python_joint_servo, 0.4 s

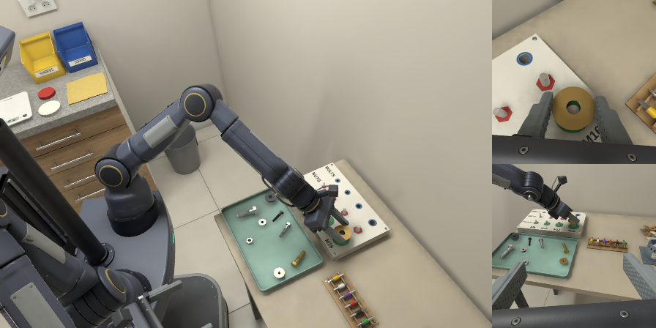R joints 58 -26 -5 140 62 75 48, 297 -270 263, 80 49 -34, 54 -84 6, 110. L joints -9 59 15 76 108 -20 43, 683 -26 70, 61 -30 -73, -44 -90 0, 47. Torso joints 514. Base. Camera 471 -577 1023, -3 66 -75, 99 -8 -11
right.servo_j([1.010, -0.460, -0.093, 2.442, 1.078, 1.301, 0.834])
right.gripper.move(0.110)
left.servo_j([-0.155, 1.027, 0.270, 1.334, 1.892, -0.352, 0.757])
left.gripper.move(0.047)
torso.move(0.514)
base.move(0.000, 0.000, 0.000)

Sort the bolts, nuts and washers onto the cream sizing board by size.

left.servo_j([-0.156, 1.032, 0.268, 1.331, 1.885, -0.350, 0.763])
left.gripper.move(0.037)
